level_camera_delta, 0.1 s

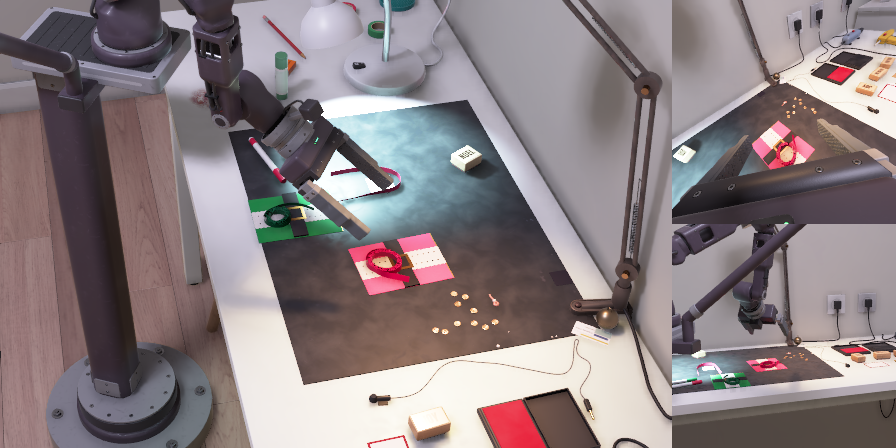R 73 1093 1276, 75 61 -25, -32 0 -95, 110. Camera 1225, 1 66 75, 100 -2 0

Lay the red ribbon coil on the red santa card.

done
